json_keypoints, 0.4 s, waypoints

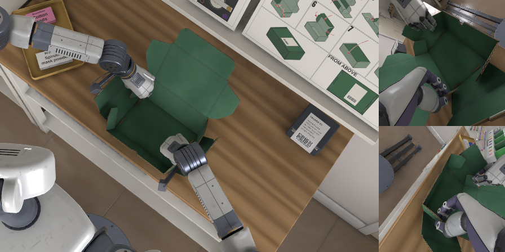R 443 -131 924, 18 -27 -95, 14 96 -24, 1, tips 16 36 124, 24 53 125, 7 51 125, -10 41 57, -21 41 52. L 545 109 934, 25 24 -94, 0 97 25, 1, tips 15 -33 124, 22 -48 124, 6 -50 124, -10 -41 57, -22 -41 51. Base. Camera 64 -320 2385, 31 15 -94, 60 -80 7
{"right": {"points": [421.3, -99.3, 1037.5, 441.6, -141.1, 926.3, 444.4, -121.3, 921.4], "thumb": [15.8, 36.3, 123.9], "index": [23.6, 52.7, 124.5], "middle": [7.3, 51.0, 125.2], "ring": [-10.2, 41.1, 56.7], "little": [-21.5, 40.8, 51.8]}, "left": {"points": [514.9, 79.7, 1046.2, 545.1, 119.3, 936.5, 545.1, 98.8, 931.2], "thumb": [15.4, -33.2, 123.8], "index": [22.4, -48.5, 124.4], "middle": [5.7, -50.3, 124.3], "ring": [-9.7, -40.8, 56.9], "little": [-21.7, -40.7, 51.3]}, "base": [0.0, 0.0, 0.000]}

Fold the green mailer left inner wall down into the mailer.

{"right": {"points": [444.9, -102.0, 1030.9, 456.7, -132.9, 915.1, 457.1, -113.2, 911.6], "thumb": [16.2, 47.3, 120.5], "index": [22.7, 49.0, 123.6], "middle": [5.6, 43.9, 121.3], "ring": [-10.1, 43.0, 55.9], "little": [-21.4, 41.7, 50.9]}, "left": {"points": [497.9, 76.7, 1035.4, 525.5, 113.5, 924.0, 526.6, 94.1, 919.7], "thumb": [16.3, -43.9, 120.7], "index": [21.6, -45.0, 123.0], "middle": [5.7, -43.6, 122.0], "ring": [-10.2, -42.6, 55.8], "little": [-21.7, -41.8, 51.2]}, "base": [0.1, -0.1, 0.000]}
